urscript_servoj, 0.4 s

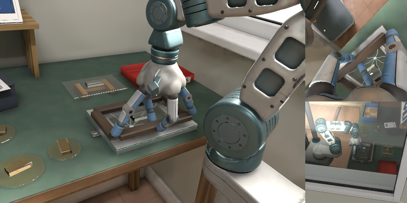R joints -5 -20 -26 140 0 66 19, 400 97 843, 0 0 -100, 99 10 0, 17, tips 0 -18 156, 109 0 149, 0 18 157, -110 0 149. Torso joints 423. Camera -89 386 1203, 77 -43 -47, -45 -89 8
servoj([-0.0887, -0.3491, -0.4608, 2.4423, -0.0030, 1.1562, 0.3371])
rq_move(228)
set_thumb([0.000, -0.018, 0.156])
set_index([0.109, 0.000, 0.149])
set_middle([0.000, 0.018, 0.157])
set_ring([-0.110, 0.000, 0.149])
set_torso([0.423])

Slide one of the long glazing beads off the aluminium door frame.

servoj([-0.0953, -0.3552, -0.4979, 2.4868, -0.0047, 1.1504, 0.3512])
rq_move(251)
set_thumb([0.000, 0.007, 0.140])
set_index([0.103, 0.000, 0.153])
set_middle([0.000, -0.021, 0.127])
set_ring([-0.104, 0.000, 0.152])
